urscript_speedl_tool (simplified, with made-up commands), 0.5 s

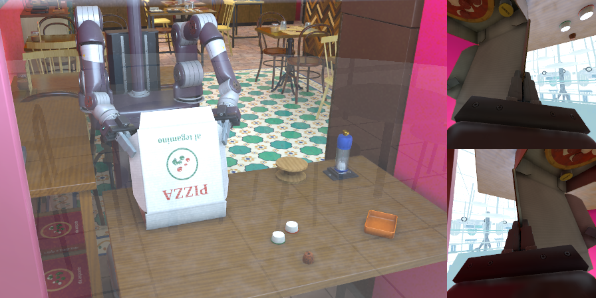R -271 572 1295, 60 53 -59, 60 19 78, 7. L 1 569 1388, -12 54 -83, 94 -21 -27, 7. Base. Camera 1610, 0 40 92, 100 -1 0

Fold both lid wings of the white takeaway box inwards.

right: speedl(in_tool([0.002, 0.025, -0.001, 0.60, -0.05, 0.66]), a=5)
right: rq_move(236)
left: speedl(in_tool([0.001, -0.026, 0.001, -0.60, -0.04, -0.69]), a=5)
left: rq_move(236)
set_base([0.000, 0.000, 0.000])
